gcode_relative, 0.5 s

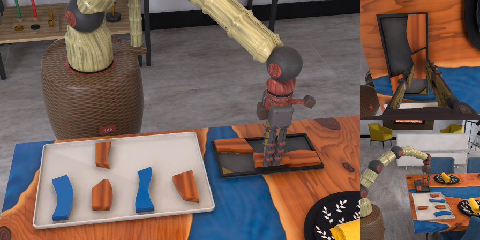R 728 328 838, 0 0 -100, 97 -23 0, 35. Base. Camera 1505 -245 1678, -73 30 -62, 37 93 1

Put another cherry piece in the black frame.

G91 G1 X0.7 Y2.4 Z-10.8 A0.0 B0.0 C0.0 S22.3
